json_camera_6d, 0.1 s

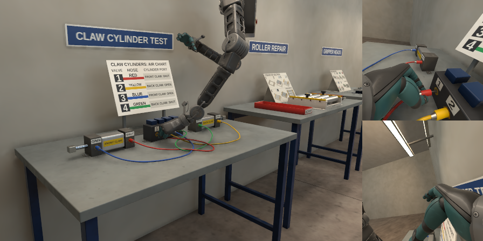R 44 -477 1691, 11 60 -80, -71 -51 -48, 96, tips 15 -12 123, 21 106 124, 4 106 125, -13 107 122. L -100 78 1395, -47 60 65, 73 -14 66, 3, tips 14 -32 124, 16 -54 125, 7 -45 63, -10 -43 56. Base. Camera 413, 1 -98 -21
{"right": {"position": [0.044, -0.477, 1.691], "rotation": [0.694, -0.618, -0.370, -0.712, -0.513, -0.479], "gripper": 0.096, "thumb": [0.015, -0.012, 0.123], "index": [0.021, 0.106, 0.124], "middle": [0.004, 0.106, 0.125], "ring": [-0.013, 0.107, 0.122]}, "left": {"position": [-0.100, 0.078, 1.395], "rotation": [-0.492, -0.786, 0.376, 0.735, -0.143, 0.663], "gripper": 0.003, "thumb": [0.014, -0.032, 0.124], "index": [0.016, -0.054, 0.125], "middle": [0.007, -0.045, 0.063], "ring": [-0.010, -0.043, 0.056]}, "base": [0.000, 0.000, 0.000]}

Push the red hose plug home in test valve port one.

{"right": {"position": [0.044, -0.477, 1.692], "rotation": [0.694, -0.617, -0.370, -0.712, -0.513, -0.479], "gripper": 0.096, "thumb": [0.015, -0.012, 0.123], "index": [0.021, 0.106, 0.124], "middle": [0.004, 0.106, 0.125], "ring": [-0.013, 0.107, 0.122]}, "left": {"position": [-0.099, 0.078, 1.395], "rotation": [-0.486, -0.791, 0.371, 0.736, -0.142, 0.661], "gripper": 0.000, "thumb": [0.020, -0.064, 0.110], "index": [0.023, -0.022, 0.107], "middle": [0.007, -0.045, 0.063], "ring": [-0.010, -0.043, 0.056]}, "base": [0.000, 0.000, 0.000]}
